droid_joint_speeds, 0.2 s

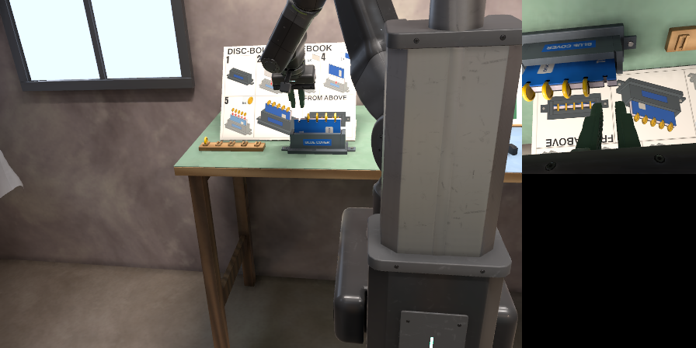R joints -38 43 91 -40 28 71, 604 275 144, 49 0 -87, 0 100 0, 14. Torso joints 464. Base. Camera -708 88 551, 88 21 -42, 20 -98 -7

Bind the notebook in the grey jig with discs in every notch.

[-0.35, 0.26, -0.45, 0.11, 0.31, 0.15, 0.82, 0.000, 0.000, 0.000, 0.00]
